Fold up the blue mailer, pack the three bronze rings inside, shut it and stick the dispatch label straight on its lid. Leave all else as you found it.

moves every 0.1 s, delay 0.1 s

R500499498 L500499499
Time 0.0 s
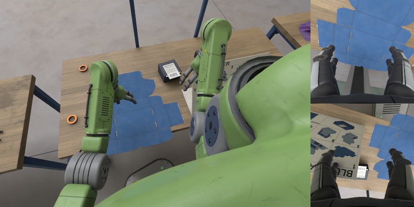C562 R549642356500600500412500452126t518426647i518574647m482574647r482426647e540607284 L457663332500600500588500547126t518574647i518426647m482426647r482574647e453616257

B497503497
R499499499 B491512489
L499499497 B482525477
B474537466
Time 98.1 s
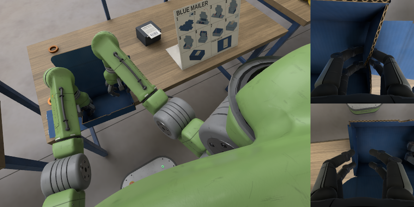C562 R462645344500600500408500460034t518475647i518525647m482525646r482475647e515603291 L418664325498600497408497461000t519511647i518497641m482507635r482521647e441611254

R501511500
R501510499
R501508499t500498501
R500500499r500498501
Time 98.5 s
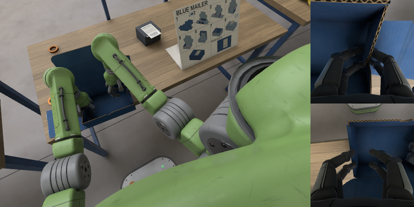C562 R462646345501600500408501460032t519477646i518525647m482525646r482477646e514604292 L418664326498600497408497461000t519511647i518497641m482507635r482521647e441611255

R500492499499497501500t500497501r500497501
R497491498500482501500
R493493496500467501500t499500500r500499500
R491498495500458500500t500501500
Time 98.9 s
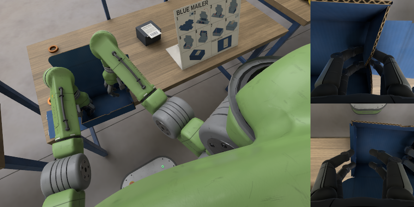C562 R461644344500600500416500445035t519474647i518525647m482525646r482474647e514602292 L418664325498600497408497461000t519511647i518497641m482507635r482521647e441611254

R491498495500456500500r500501500
R491499495500456501500e494501501
R491500495500458501500e495498500
R492501496500462500500e495498500
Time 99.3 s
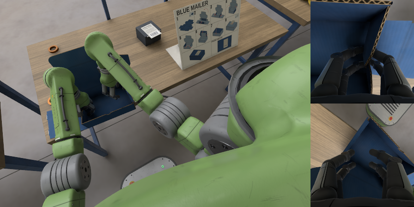C562 R457644342500600499470499405034t519475647i518525647m482525646r482475647e511604292 L418665325498600497408497461000t519511647i518497641m482507635r482521647e441611254

R493504496500465500500e496501500
R493516495500463501500e498509499
R492529495500461501500
R494542497501468500500
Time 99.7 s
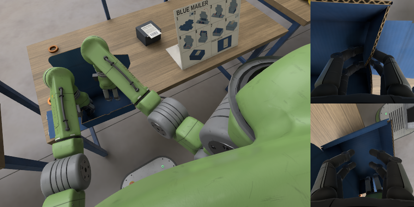C562 R454649340500600499523499403034t519475647i518525647m482525646r482475647e510606292 L418663325498600497408497461000t519511647i518497641m482507635r482521647e441611254

R496546498501480500500
R499540498500491500500
R500527499
R501514500501500501500
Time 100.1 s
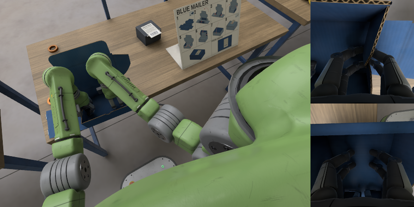C562 R452664340500600500540500409034t519476646i518525646m482525646r482477646e510615291 L418664325498600497408497461000t519511647i518497641m482507635r482521647e441611254

hold
Rr500498501
Rr500498501
Rr500497501 L501502499
R503509497499499500500t500498500i500499501 L504502496500501499500
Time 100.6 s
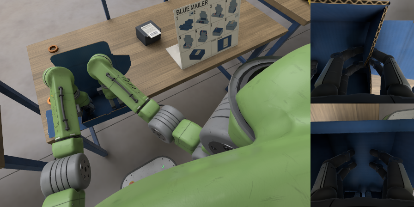C562 R452664340500600500540500409034t519476646i518526646m482525646r482477646e510616292 L418664326498600497408497461000t519511647i518497641m482507635r482521647e441611255

R504509494499498500500t500498501 L507502493500502499500
R505509492500496499500i500499502m500500502 L511502489499503499500
R506509490500496499500r500497501 L513501488499503499500m500499500
R506509490499496500500r500497501 L513501488499503499500t501493497m500497500r500489498
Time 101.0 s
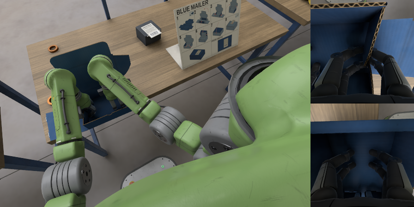C562 R453664338500600501545501411033t519474647i518523646m482523646r482475647e512616290 L421663322497600498407496463000t519511647i518497641m482509634r482526648e443612250

R506509492499497500500t499500500i500502502 L512502490499503498500m500495501r500486497
R504510494t499501500 Lm500497501r500487497
Ri500505501m500504501 Lm500500501r500494499
Rt500502500i500506502m500505502r500500501 L503502500500501499500i500511494m500503500
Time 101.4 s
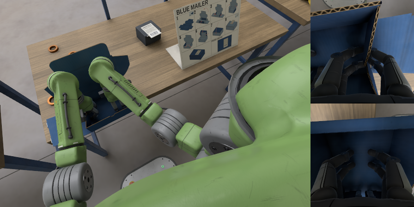C562 R454664337499600501548501412032t518473647i518521646m482522646r482473647e513617289 L423664320498600497406497465000t519511647i518497641m482504635r482522648e444612249

Rt500503499m500506501
Ri500507502
Ri500508502m500506501
Rm500506502 Lt500495498i500507496m500501499r500496499
Rt500499500i500509502m500507502r500500501 Lt500499500i500502499m500500499r500499500
Ri500509502r500500501 Lt500501500i500499500m500499500r500501500
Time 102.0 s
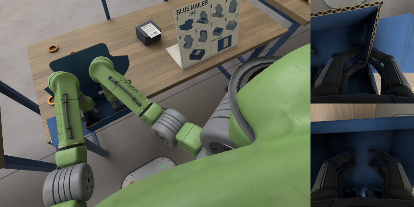C562 R454664337499600501548501412030t518476646i518522646m482523646r482474647e513617289 L423663320497600497406496466000t519512647i518497641m482506635r482523648e444612248

Ri500510502m500507502r500500501 Lt500501500i500498500m500498501r500501500
Rr500500501 Lt500502499i500498500m500497501r500502500
Ri500511502m500508502r500501500 L501501499t500502499i500498500m500497501r500503500
Rr500501500 Lt500509499i500491502m500489504r500507500
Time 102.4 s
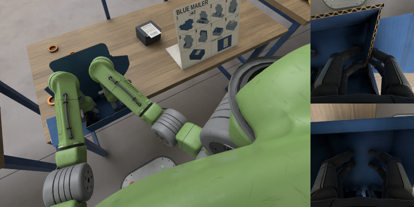C562 R454664337499600501548501412032t518475646i518523646m482524646r482475647e513617289 L424664320498600497406497466003t519514648i518495641m482504636r482525647e444612248

Ri500511503r500500501 Lt500511500i500484504m500480508r500511500
R503509496i500511503m500508502r500500501 Li500485504m500478508r500511499
Rr500500501 Li500489503m500482506r500509499
Ri500511503m500509502r500500501 Li500494502m500489503
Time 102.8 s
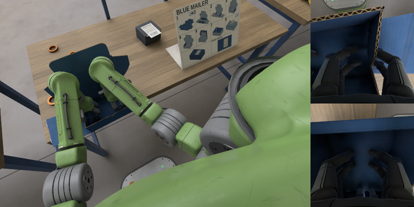C562 R454664337499600501548501412033t518475646i518524646m482524646r482475647e513617289 L424664320498600497406497466029t519525647i518480645m482484644r482533647e444612248

Ri500512503r500500501 Lt499500499i500496501m500494502
Rr500499500 L499496499505497499500m500496502r500504500
Rr500499500 L494484495518490497500r500495501
Rr500499500 L489467491525486496500r500489501
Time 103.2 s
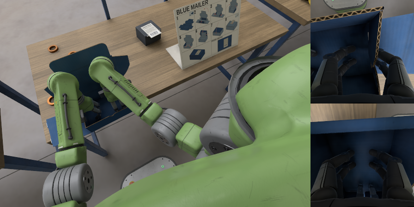C562 R454664337499600501548501412034t518475646i518524646m482525646r482475647e513617289 L424663320499600499406499465034t518526646i518476646m482477646r482537646e444612247

Ri500512503 L488451490515489494500m500499500
L483449491503496490500t500497499i500505499m500505498r500498499
Rr500501500 L467469492501505481500t500500501i500499501m500499500r500502500
Ri500512503m500507502 L453491486506511473500t500501501r500498500
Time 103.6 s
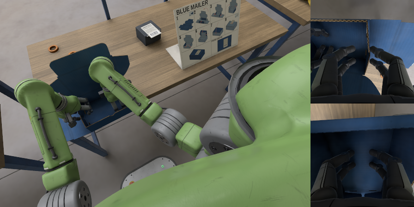C562 R454664337499600500548501412034t518475646i518525646m482526646r482474646e513617290 L419646318506598521413516453033t518525646i518476646m482476646r482528647e444609238

L452505470515512468500t500501501i500498501r500496501
Rm500506502 L460508454522508467500i500499500m500499500r500495500
Rm500506502 L468509443525501470500
Rt500503499i500498500m500496500r500504499 L471508437523493473500
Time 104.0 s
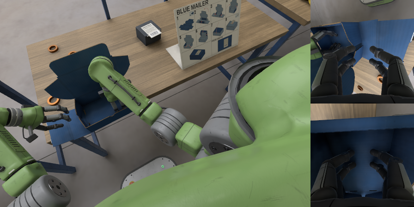C562 R454664337500600500548500412036t518475646i518527646m482528646r482476646e513616289 L403646306549581533423558472034t518525647i518475647m482475647r482526647e432604237

R503511497t500507499i500491498m500490498r500510498 L469512434518486476500
R503512497t500508498i500488497m500487497r500513497 L470522438513483478500
Ri500490498m500490498r500508498 L479545452510486479500
Rt500503500i500496500m500496500r500501500 L492563472510490480500
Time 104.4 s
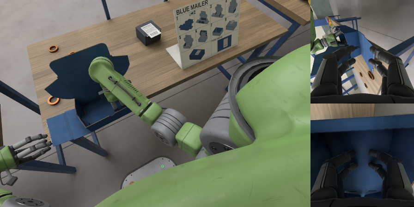C562 R454664337499600500548501412027t518478645i518521645m482521645r482483645e512617290 L389650281564547561453587483034t518525647i518475647m482475647r482525647e422603228

Rt500501501i500502501m500502501r500495501 L510567496510493480500
Rt500499501i500504502m500504502r500494502 L523557513508494481500
Ri500505502m500505502r500494501 L528536523504495483500
Rt500498501i500506502 L524516522500496486500
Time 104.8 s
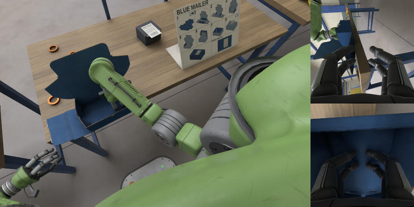C562 R454664337499600502548502412021t518479645i518516644m482517644r482484644e514617289 L393676278565514574485599495034t518525647i518475647m482475647r482525647e412620226

Ri500507502m500506502r500494501 L515505514498498492500
Rt500497501
Rt500497502r500495502
Rm500507503
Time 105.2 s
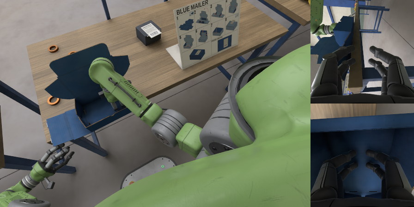C562 R454664337499600502548502412022t518479645i518516644m482517644r482481644e513617289 L398678283565508576495600493034t518525647i518475647m482475647r482525647e414621227

Ri500507503 L500497501
Rm500507502 L500487502499501501500e507497500
Ri500506502 L501475504499502502500
Re501503499 L505465507498504502500e520490501
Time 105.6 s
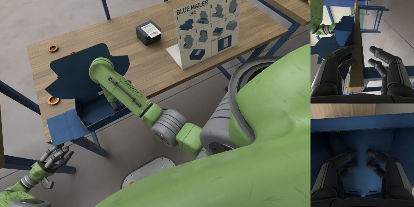C562 R454665337499600502548502412023t518479645i518518644m482518644r482480645e513617289 L397675283565510575494600492034t518525647i518475647m482475647r482525647e417620227

L507460513497506503500
L504458525495512505500e504485513
Rt500497501 L502461538495517506500e488482522
L507469546497518503500e481485529
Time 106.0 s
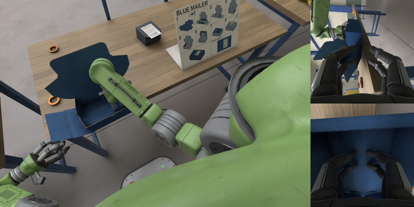C562 R454665337499600502548502412023t518479645i518518644m482519644r482480645e513618289 L399661288571516568488599488034t518525647i518475647m482475646r482525647e421616230

L514478548500515499500e484490530
L519489546503511495500
L521495540505507493500
L524500529505503492500
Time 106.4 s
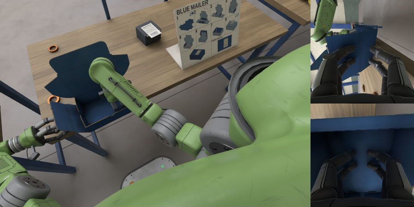C562 R454664337499600501548502412024t518478645i518519644m482520644r482479645e513617289 L405651308585516550487599492034t518525647i518475646m482475646r482525647e414611244

Re501502499 L524503518503500494500e513518503
L519502511500499501500e518513496
L512500507496499508500e517505494
L508500504493499512500e515499494
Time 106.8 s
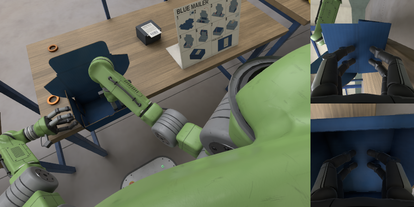C562 R454664337499600501548502412024t518478645i518519644m482520644r482479645e513616289 L414651316587511549490599494034t518525647i518475646m482475646r482525647e419615244

L506503503492500512500
L505504502495500508500
hold
Lm500502500
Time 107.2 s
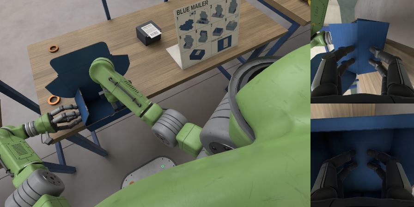C562 R454665337499600501547502412025t518478645i518519644m482519644r482479645e513617289 L414652316584526548478597487036t518525647i518473646m482473647r482525647e422615244

Li500503501m500503500
hold
L504504502498500503500m500504500
L506506504495500509500i500504500
